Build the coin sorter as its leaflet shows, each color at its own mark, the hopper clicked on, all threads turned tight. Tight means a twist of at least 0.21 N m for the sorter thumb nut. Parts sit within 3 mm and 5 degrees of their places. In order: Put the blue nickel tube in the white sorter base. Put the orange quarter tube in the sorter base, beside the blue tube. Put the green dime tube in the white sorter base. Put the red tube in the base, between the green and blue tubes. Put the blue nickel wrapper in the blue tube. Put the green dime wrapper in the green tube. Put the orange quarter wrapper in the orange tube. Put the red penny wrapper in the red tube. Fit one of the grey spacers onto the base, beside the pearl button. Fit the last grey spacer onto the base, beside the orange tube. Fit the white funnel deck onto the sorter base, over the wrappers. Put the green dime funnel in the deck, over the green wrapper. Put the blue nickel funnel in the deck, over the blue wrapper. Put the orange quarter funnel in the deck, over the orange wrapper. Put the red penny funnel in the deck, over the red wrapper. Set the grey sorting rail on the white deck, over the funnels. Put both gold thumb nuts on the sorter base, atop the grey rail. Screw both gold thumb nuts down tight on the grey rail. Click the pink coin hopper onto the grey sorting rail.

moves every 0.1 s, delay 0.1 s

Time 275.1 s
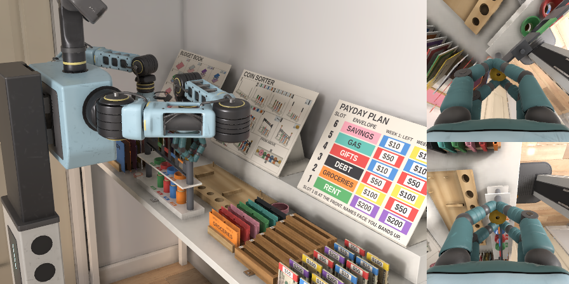C519 R486646636501600499413500450000t519492630i519503629m481508630r481495629e514596566 L446645700499600500477500403000t521497628i519490632m481498631r481509632e380589737

R499499499500513500500 L500499498500520500500e502498500
R499499499501524500500 L500499498500539500500
R499498499501533500500 L500499498500554500500
R499498499501536500500 L499499497500559500500
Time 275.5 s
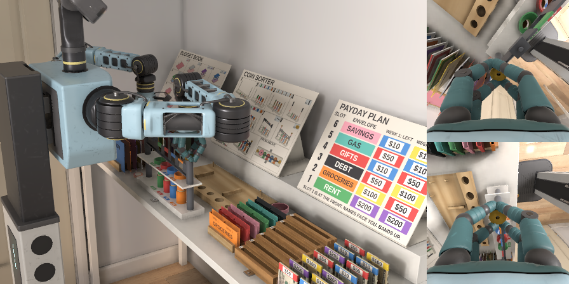C519 R486646636500600499407500462000t519492630i519503629m481508630r481496629e514595566 L446645700499600500456500410000t521496627i519488633m481499630r481509632e380589737

R499498499500528500500 L499499497500546500500
R499498499500518500500m500486494 L498500496500529500500t497501500i500520491m500511494r500483492
Lm500507495r500485493
L497500496t498501500i500522490m500510494r500482491
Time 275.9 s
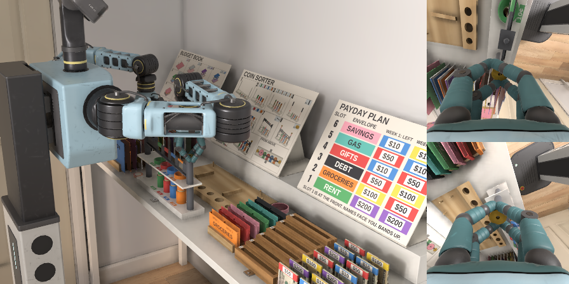C519 R486646636500600499401500488000t519491631i519502629m481509630r481497628e514595566 L447645701500600500421500439000t521495626i519487633m481502629r481509632e380590737

Lt498501501
hold
L497500496500504500500m500509495
L497500496500520500500e500496500
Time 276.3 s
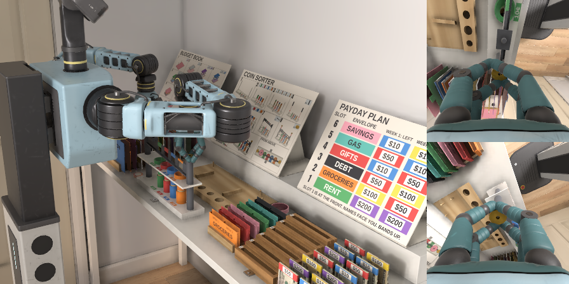C519 R486646636500600499401500490000t519491631i519502629m481509630r481497628e514596566 L447645701500600500420500441000t521494626i519487633m481502629r481509632e380590737

L497500496500539501500
L497500496500554501500
L497501497500559501500m500506496r500481491
L499501497500546500500m500508496r500479490
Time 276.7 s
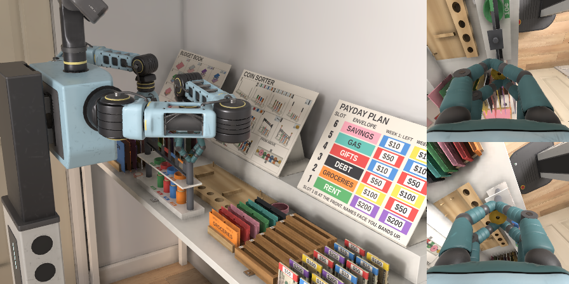C519 R486646636500600499401500490000t519491631i519502629m481509630r481497628e514596566 L446645700500600500403500474000t520496627i519489632m481504627r481512633e379589737

L499501497500529500500m500505497r500478490
Li500520491m500503499
L498501498
Lt498502501m500501499
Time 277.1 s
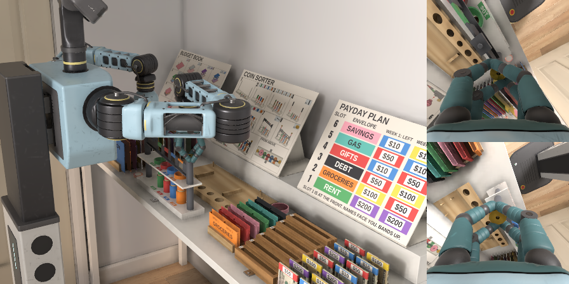C519 R486646636500600499401500490000t519491631i519502629m481509630r481497628e514596566 L447645700500600500400500505000t521494626i519487633m481508626r481515634e379589737

Li500521491r500477490
hold
Rm500486494 Lt499502502
Rt499505498i500497498m500491496r500502499 Lt499508503i500515493m500495502r500483492
Rt499497500i500508501m500502499r500492502 Lt499517505i500504497m500483505r500495496
Rt499491500i500516502m500509500r500485502 Lt498524505i500496498m500475506r500503497
Ri500518503m500510501r500484503 Lt498526506i500495498m500472507r500503498
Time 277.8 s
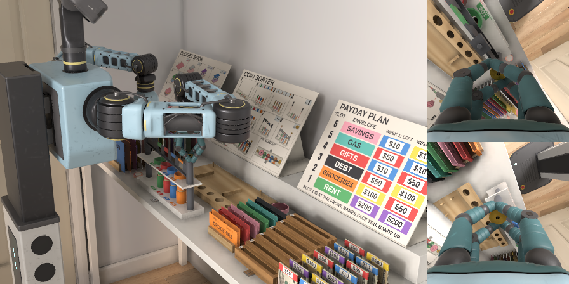C519 R486646636500600499401500490000t519489631i519503628m481511630r481496628e514596566 L447645700500600500400500506000t521496624i519486632m481507624r481516633e379589737

Rt500494500i500520503m500509501r500482503 Lt497529508m500467509
Ri500518503m500504501r500484503 Lt497530508m500465508
Ri500506500m500501500r500495501 Lt499511502m500475503
Ri500499500r500501500 Lt500497500m500496501
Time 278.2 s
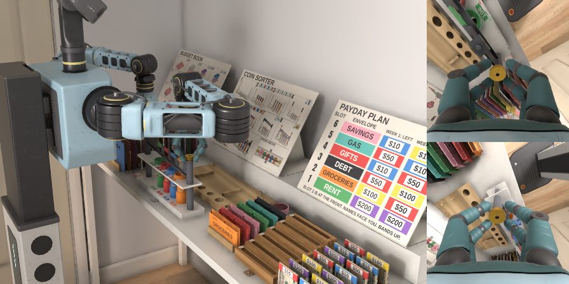C519 R485645636500600499400500491025t518481631i519522631m481519631r481478631e514596566 L446645700500600500400500507028t518526632i519482631m481475631r481518631e380590737

Ri500496500r500504500 Lt501492499m500507500
Lm500511499
R499500499i500498500
Lt500499500
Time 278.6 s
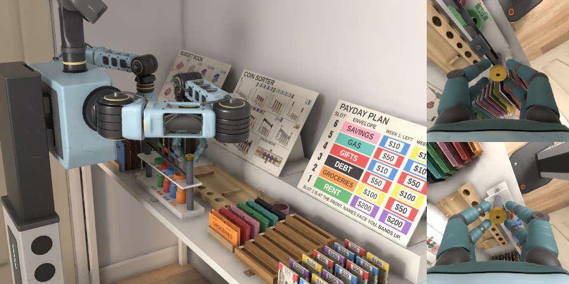C519 R485645636500600499400500491022t519481631i519519631m481519631r481481631e514596566 L446645700500600500400500507022t519519631i519482631m481478631r481518631e380590737

hold
hold
R499489499 L499489499
R502479499500501500500t500494500i500506500m500506500r500494500 L499479500500497500500t500506500i500493500m500494500r500507500
R518473498500506500500t500483500i500517500m500517500r500483500 L501474504498485501500t500518500i500482500m500483500r500518500
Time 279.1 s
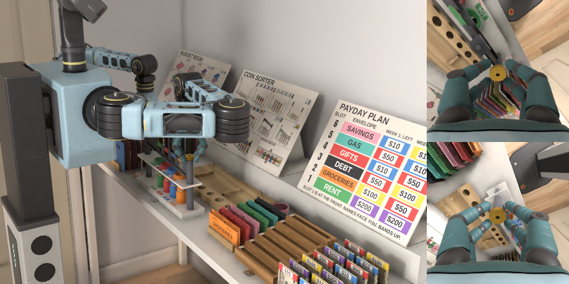C519 R485644636500600499400500491022t519481631i519519631m481519631r481481631e514595566 L446644700500600500400500507022t519519631i519481631m481481631r481519631e379589737

R536476496500513499500 L502476509496470502500t500518500i500482500m500482500r500518500
R553490495500519500500 L504481513494457503500i500487500
R563506494500522500500 L505487516493449504500e495495499
R566521494500523500500 L505491517493446505500
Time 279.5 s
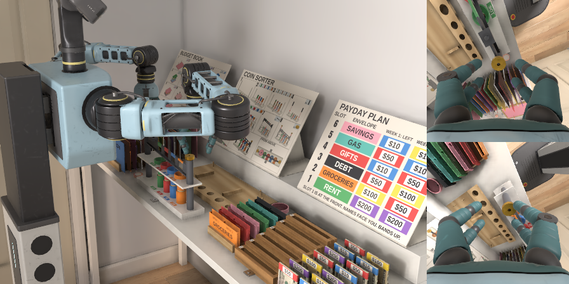C519 R496638636500600499400500504053t519465631i519535631m481535631r481466631e514593561 L447637703499600496403498477057t519537631i519464631m481464631r481536631e378588737

R565532494500523499500 L505493518493445506500
R564538493500523499500 L504494518494444507500
R563540493500523498500 L504494518494444508500
R564541493500523498500 L504495518494444509500
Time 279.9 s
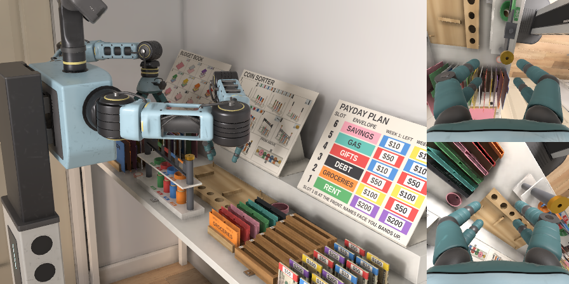C519 R516647635499600499404499528055t519464631i519536631m481536631r481465631e513597559 L449635708497599487432489428059t519538631i519463631m481462631r481537631e377587737

R563541493500523498500e500512506 L505495518494444510500
R563541494500523498500e501510513 L505495518495445512500
R562542494500523498500e501512518 L505495518495445513500
R560545494501522498500 L504495518495445514500
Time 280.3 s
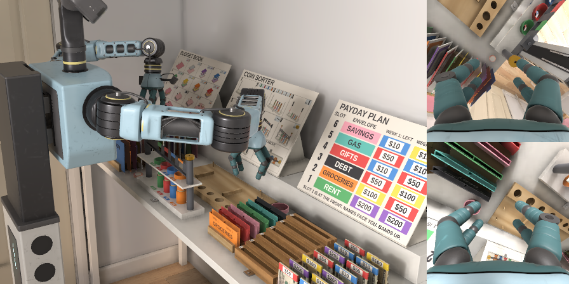C519 R535660633498600499413499550055t519464631i519536631m481536631r481465631e513601562 L450633714497598479486478403059t519538631i519462631m481462631r481537631e377587737

R555547494501520498500 L504495518495445515500
R542544495501515498500 L504495518495446517500
R526538496500509498500 L504495518495446518500e508495500
R513526498500505498500 L505495518496447519500
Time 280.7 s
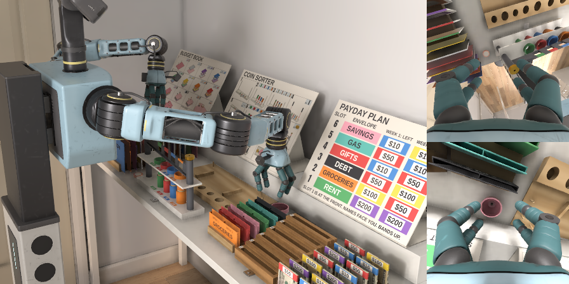C519 R552673632498600500425499566055t519464631i519536631m481536631r481465631e513606568 L452632719496595470544475414059t519538631i519462631m481462631r481537631e378587737

L505495518496447520500
R501506499 L504495518496448521500
L504496517496450521500
L503500514497458518500
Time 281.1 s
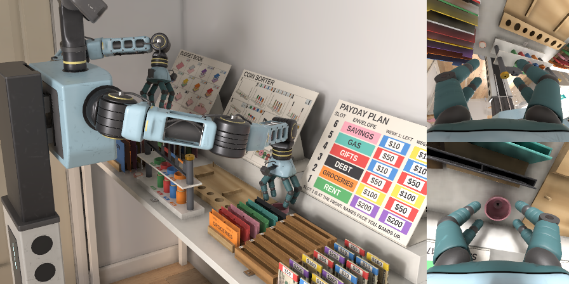C519 R554678632500600499427500568055t519464631i519536631m481536631r481465631e513607569 L453630725494593462587486453059t519538631i519462631m481462631r481537631e381586737

L503505510499469514500
L501505505500481509500
L500503502500491504500
hold
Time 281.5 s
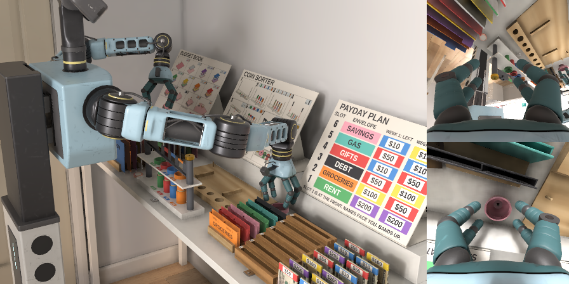C519 R554678632500600499427500568055t519464631i519536631m481536631r481465631e513607569 L454632728494591458599500484059t519538631i519462631m481462631r481537631e382586737

hold
hold
R500507500
R500514500
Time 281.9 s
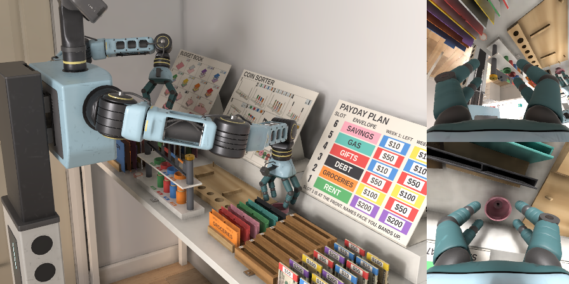C519 R554679632500600500427500568055t519464631i519536631m481536631r481465631e513608569 L454632729494591458599500486059t519538631i519462631m481462631r481537631e382586737

R500518500
R499517500t500505500i500495500m500495500r500505500
R499513499
Rt500505500i500495500m500495500r500505500
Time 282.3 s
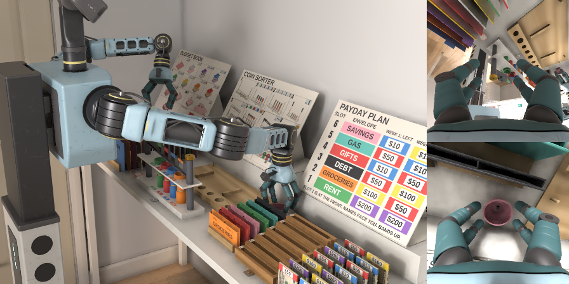C519 R554684633500600499427500569049t519468631i519533631m481533631r481467631e512610571 L454632729494591458599500486059t519538631i519462631m481462631r481537631e382586737

R499503499t500505500i500495500m500495500r500505500
Rt500505500i500495500m500495500r500506500
Rt500505500i500494500m500495500r500506500
Rt500500501i500499500m500499500r500501500
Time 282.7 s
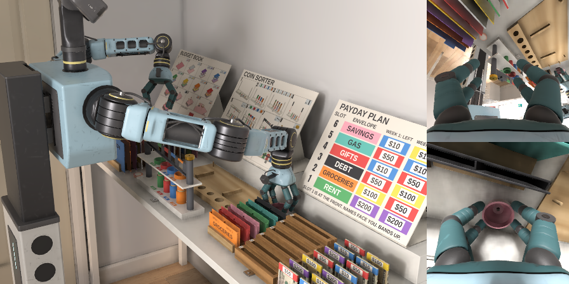C519 R554685632500600499427500568040t519472631i519529632m481530631r481472632e512610571 L454632729494591458599500486059t519538631i519462631m481462631r481537631e382586737

Rt500511497i500481494m500481495r500519494
Rt500523491i500464484m500464485r500536484
Rt500532486i500455475m500454475r500546474
Rt500530487
Rt499528488
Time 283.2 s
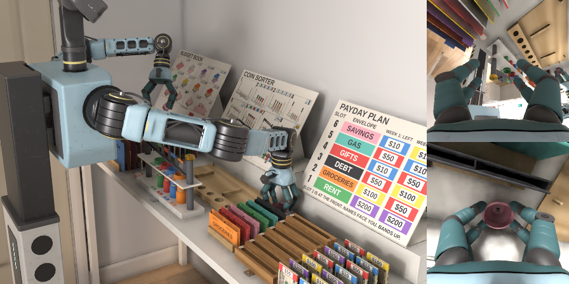C519 R554685633500600499427500568033t520476630i519526631m481528631r481474631e512610571 L454632729494591458599500486059t519538631i519462631m481462631r481537631e382586737

Rm500454474
R499494499t498525489
R499489499
R499489499
